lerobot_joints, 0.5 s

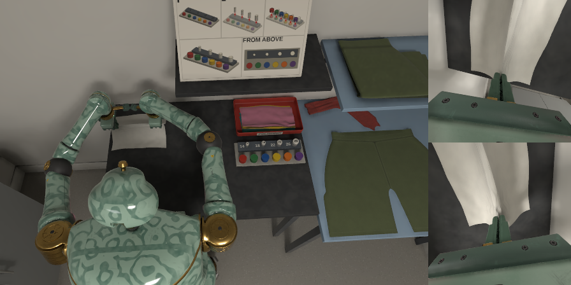R joints 105 2 -87 57 114 -105 -2, 655 -10 68, 12 0 -99, 99 -1 12, 2. L joints 84 22 -50 75 106 -135 -2, 657 186 68, 11 0 -99, -99 1 -11, 3. Torso joints 174. Base. Camera -41 -211 1197, 46 -3 -89, -6 -100 0
{"right_j1.pos": 104.8, "right_j2.pos": 2.4, "right_j3.pos": -87.2, "right_j4.pos": 56.5, "right_j5.pos": 114.4, "right_j6.pos": -105.4, "right_j7.pos": -2.0, "right_grip.pos": 2, "left_j1.pos": 84.1, "left_j2.pos": 22.4, "left_j3.pos": -50.3, "left_j4.pos": 75.0, "left_j5.pos": 106.1, "left_j6.pos": -135.1, "left_j7.pos": -2.0, "left_grip.pos": 2, "t1.pos": 174.1, "forward.pos": 0.0, "left.pos": 0.0, "turn_left.pos": 0.0}

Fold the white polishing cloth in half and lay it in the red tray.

{"right_j1.pos": 110.6, "right_j2.pos": 9.8, "right_j3.pos": -90.6, "right_j4.pos": 78.3, "right_j5.pos": 101.0, "right_j6.pos": -99.0, "right_j7.pos": 10.8, "right_grip.pos": 0, "left_j1.pos": 80.4, "left_j2.pos": 27.6, "left_j3.pos": -45.8, "left_j4.pos": 94.5, "left_j5.pos": 94.0, "left_j6.pos": -130.2, "left_j7.pos": 0.5, "left_grip.pos": 5, "t1.pos": 173.1, "forward.pos": 0.0, "left.pos": 0.0, "turn_left.pos": 0.0}
